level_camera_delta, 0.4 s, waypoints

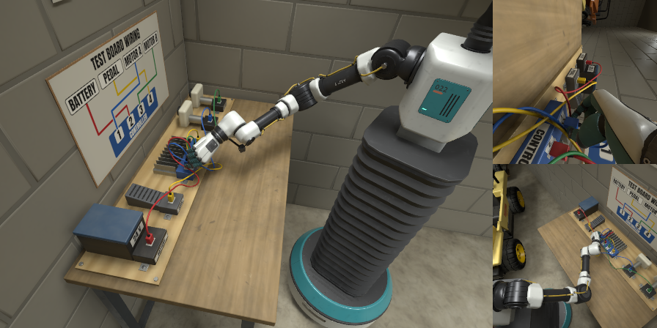R -176 704 750, -78 61 11, -16 -3 -99, 6, tips 14 32 124, 15 62 125, 7 45 62, -10 42 56, -22 42 51. Base. Camera 782, 4 68 73, 100 -6 0

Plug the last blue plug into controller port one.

R499505503499498500494t506537482i508463480m500500501r500501501l500499501 B500500500
